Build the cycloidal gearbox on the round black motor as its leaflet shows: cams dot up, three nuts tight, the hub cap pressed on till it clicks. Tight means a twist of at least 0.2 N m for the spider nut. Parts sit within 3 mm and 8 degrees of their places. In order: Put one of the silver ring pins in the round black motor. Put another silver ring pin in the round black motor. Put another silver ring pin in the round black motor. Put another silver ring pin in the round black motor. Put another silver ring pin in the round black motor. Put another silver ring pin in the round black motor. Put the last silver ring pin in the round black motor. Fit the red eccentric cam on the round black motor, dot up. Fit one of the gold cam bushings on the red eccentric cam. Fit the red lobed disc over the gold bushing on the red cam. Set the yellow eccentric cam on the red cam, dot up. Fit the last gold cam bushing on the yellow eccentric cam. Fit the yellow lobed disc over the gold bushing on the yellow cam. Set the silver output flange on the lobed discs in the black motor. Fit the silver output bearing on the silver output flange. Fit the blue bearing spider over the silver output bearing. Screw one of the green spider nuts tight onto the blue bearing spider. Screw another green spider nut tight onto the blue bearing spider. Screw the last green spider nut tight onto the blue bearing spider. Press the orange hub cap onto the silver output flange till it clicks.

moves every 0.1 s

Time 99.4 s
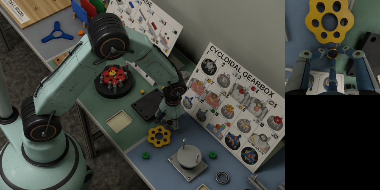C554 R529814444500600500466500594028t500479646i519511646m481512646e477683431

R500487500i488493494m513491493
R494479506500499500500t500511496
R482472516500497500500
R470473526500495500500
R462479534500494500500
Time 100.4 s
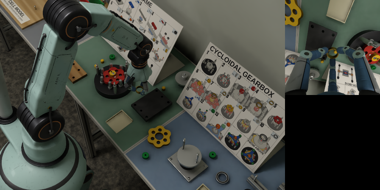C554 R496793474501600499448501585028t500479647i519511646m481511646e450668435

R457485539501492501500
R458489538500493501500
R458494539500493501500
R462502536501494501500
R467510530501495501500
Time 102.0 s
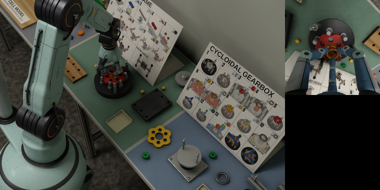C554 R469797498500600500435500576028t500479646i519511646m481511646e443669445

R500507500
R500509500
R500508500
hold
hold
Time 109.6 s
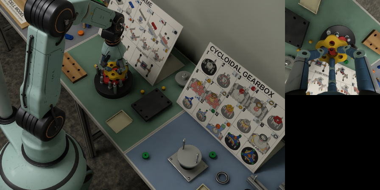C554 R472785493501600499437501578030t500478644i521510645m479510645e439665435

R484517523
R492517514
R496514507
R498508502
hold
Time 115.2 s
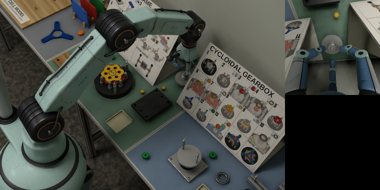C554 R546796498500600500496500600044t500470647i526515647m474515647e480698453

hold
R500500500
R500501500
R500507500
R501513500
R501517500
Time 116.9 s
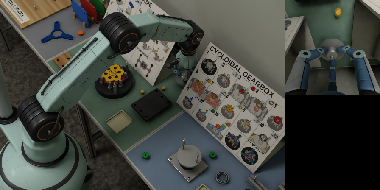C554 R547807498500600500496500600032t500476647i521512647m479512647e483702455

Rt500506500i495497500m505497500
Rt500501499i495497499m505497499
Rt500503499i498499499m502498499
Rt500511495i489494494m512493494
Rt500519492i480488488m521488488
Rt500524488i473484483m528484482
R500498500t500522488
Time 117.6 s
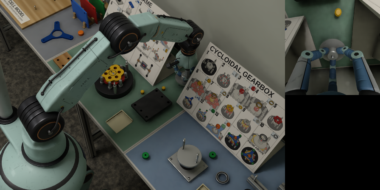C554 R547807498500600500496500600024t500481646i517510646m483511647e483702455

R500491500i474485483
R500482500m526483482
R500473500t500521489
R500468500
R500467500
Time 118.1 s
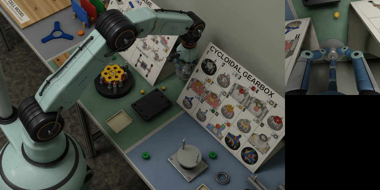C554 R546794498500600500496500600024t500481646i517510646m483511647e480698453

R500467500
R500468500
R500468500
R500467500
R500467500
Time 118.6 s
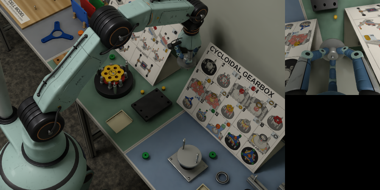C554 R546779498500600500496500600024t500481646i517510646m483511647e477692451

R500467500
R498469499
R490477492500498500500
R479486485500495500500
R464498480500493501500
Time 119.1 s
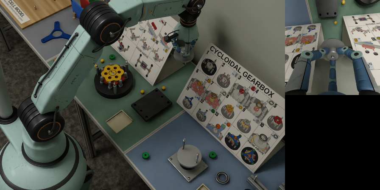C554 R540765494500600500491500600024t500481646i517510646m483511647e471684446

R452509479500491501500
R444514485500490500500
R441515493499489500500
R440515502499489501500
R442515508500490501500
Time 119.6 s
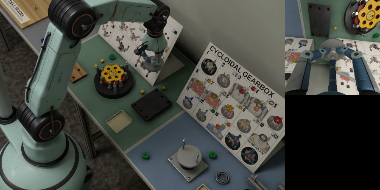C554 R510773490500600500472500596024t500481646i517510646m483511647e453670439

R442515510500490501500
R443515510500490501500
R443515511500489501500
R445514510500490501500
R453513509500492500500
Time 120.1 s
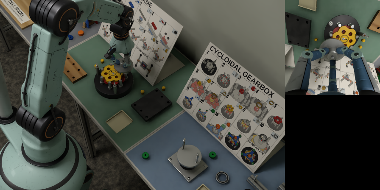C554 R479781495501600500455501589024t500481646i517510646m483511647e442666437

R463513507500493500500
R476512505500495501500
R486511503
R494506501
hold
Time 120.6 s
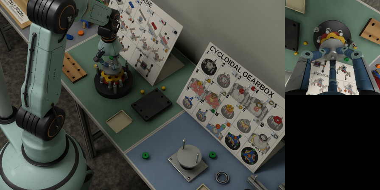C554 R469787497500600500450501587024t500481646i517510646m483511647e440666439

hold
hold
R501503500m527482481
R502506500
R501507499500501500500
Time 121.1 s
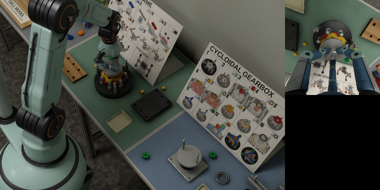C554 R470788497500600500450500587024t500481646i517510646m483511647e440666440

R500507499
R500509500
R500510500
R500511500
R500509500
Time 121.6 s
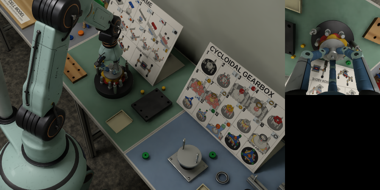C554 R470794497500600500451500587024t500481646i517510646m483511647e442668443

R500505500
hold
R500500500
hold
Rt500516493i480489488m521486487
R500500500t500505498i493496497m508495497
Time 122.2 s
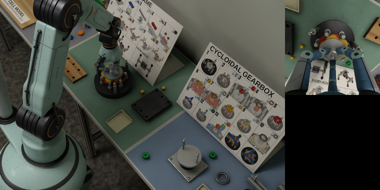C554 R470795497500600500451500587025t500480647i517510646m482511647e443668444

Rt500499500i501500500m499500500
Rt500497500i502502500m497502500
Rt500496500i504502500m496502500
Rt500483499i514508499m486508499
Ri514508500
Rt500490500i510506500m491505500
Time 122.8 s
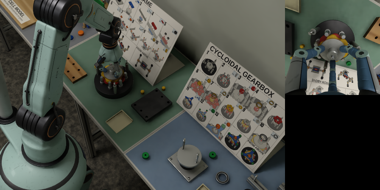C554 R470795497500600500451500587052t500465646i529517646m471517646e443669444

Ri504502500
Rm499500500
R500498500
R500491500
R502482498
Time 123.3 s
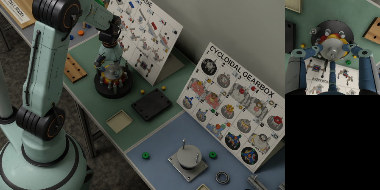C554 R470792497500600500451500587059t500463647i533519646m468519646e442668443

R510475489500501500500
R521472478500502500500
R532479466500504500500
R539489458500505500500
R541494456500505500500
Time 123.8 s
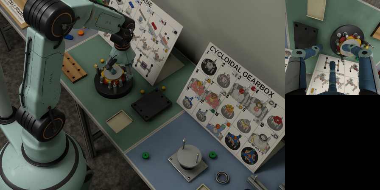C554 R485782481500600501456499590059t500463647i533519646m468519646e440664431

R542495455499505500500
R542495454499505499500
R543495454499505499500
R543494455499505500500
R543494455499505500500
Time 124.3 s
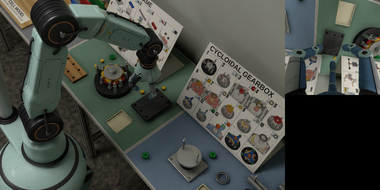C554 R506779459499600501464499593059t500463647i533519646m468519646e444664426

R542495455499505499500
R542495455499505499500
R543495455499505499500
R544495454499505499500
R544495455499505499500
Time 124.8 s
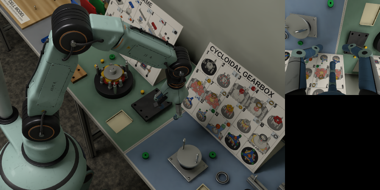C554 R531775431500600501474499596059t500463647i533519646m468519646e455667422

R544496454499505500500
R543499455499505500500
R543503455499505499500
R542510456499505499500
R541517456499505499500
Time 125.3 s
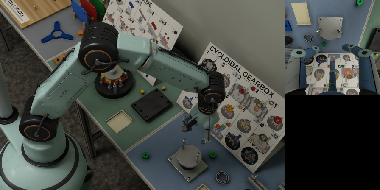C554 R553777407499600500482499598059t500463647i533519646m468519646e472676415

R540524457499505499500
R538530461499504499500
R532539468500504499500
R525546474500503499500
R518546481499502499500
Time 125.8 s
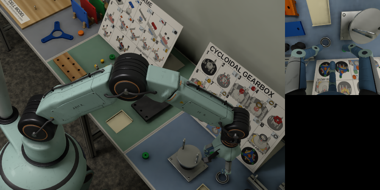C554 R570796389499600500489499599059t500463647i533519646m468519646e491694405

R513540488
R507530494500501499500
R503520497
R501510499
hold
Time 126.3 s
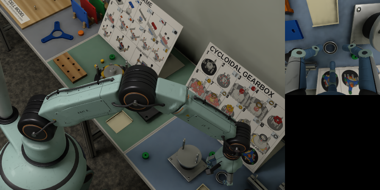C554 R573808386500600500490500600059t500463647i533519646m468519646e498703402

hold
hold
R501507497
R501514494
R501516495
R500514498
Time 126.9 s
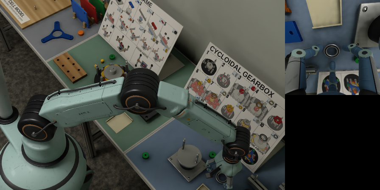C554 R573812384500600500490500600059t500463647i533519646m468519646e499706401

R500508500
hold
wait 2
Rt500505500i496498500m504498500
hold
Rt500505500i496498500m504497500
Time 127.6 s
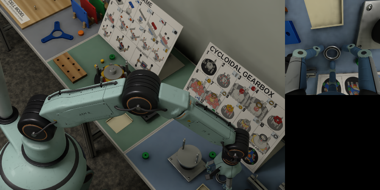C554 R573814384500600500490500600053t500466647i530517646m470518646e500707401

Rt500505500i496498500m504497500
Rt500505500i496498500m504498500
Rt500503500i496498500m504498500
Rt500499500i496498500m499500500
Rt500504499i498498499m503498499
Rt500509497i493496497m509495497
Rt500513495i488493495m514492494
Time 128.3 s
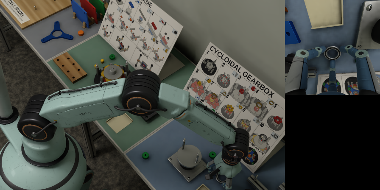C554 R573814384500600500490500600044t500471647i525515646m473516647e500707401

R500495500i487492495m515491494
R500486500
R500471500m513490495
R499455500
R495445505t500505499i494497498m506496498
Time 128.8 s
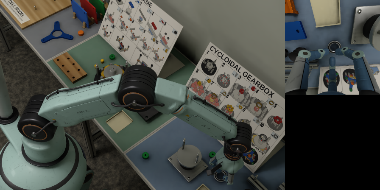C554 R573802384500600500490500600017t500482642i514508642m486507642e496701402

R487443514t500496504i504503505m496503505
R487460515t500496504i504503505m496503505
R493482508t500498503i503501504m498502504
Rt500503501i498498501m502499501
Rt500504500i496498500m504498500
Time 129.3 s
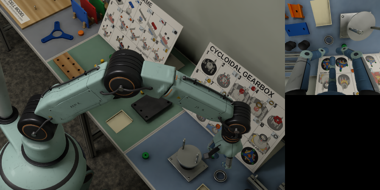C554 R569785389500600500490500600021t500481646i516509647m484509646e489691405

R500500500t500505500i496498500m504498500
Rt500504500i496498500m504498500
Rt500504500i496497500m504498500
Rt500504500i496497500m504498500
Rt500504500i496497500m504497500
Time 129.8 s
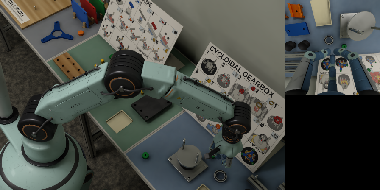C554 R569785389500600500490500600008t500487646i510506647m490506647e489691405

Rt500504500i495498500m504497500
Rt500504500i495498500m504497500
Rt500491500i508505500m492505500
Rt500484499i520511499m481511499
R500499500t500473500i525514499m476514499
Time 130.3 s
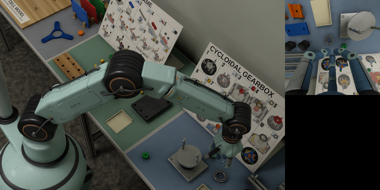C554 R569785389500600500490500600017t500482646i514508647m486508647e489691405

Ri519511500
Rm490506500
hold
hold
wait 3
R500500499
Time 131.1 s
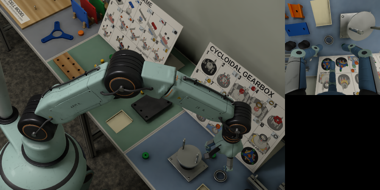C554 R569785389500600500490500600059t500462647i533519647m468518646e489691405

hold
hold
R504503496
R507507492
R507515492
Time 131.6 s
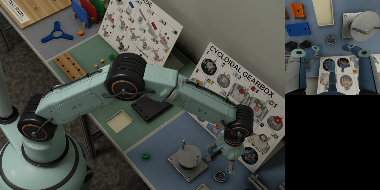C554 R571787387500600500490500600059t500462647i533519647m468518646e490693404

R505521495
R502526498
R501529500
R500530500
R500528500
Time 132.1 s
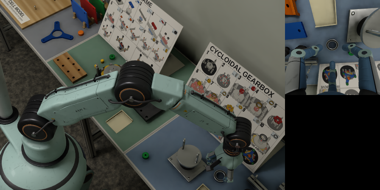C554 R572802386500600500490500600059t500462647i533519647m468518646e495700402

R500522500
R500514500
R500507500
hold
R500500500
hold
R500501500
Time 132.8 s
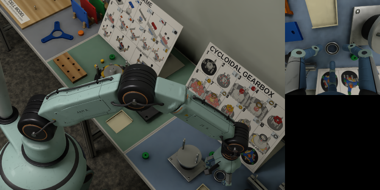C554 R572808386500600500490500600059t500462647i533519647m468518646e497703402

R500507500
R500514500
R500516500
R500514500
R500508500
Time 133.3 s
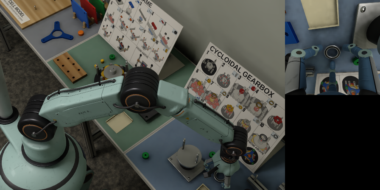C554 R572814386500600500490500600059t500462647i533519647m468518646e499706402

hold
hold
Rt500505500i495498500m504498500
hold
Rt500505500i496497500m504498500
Rt500505500i496497500m504498500
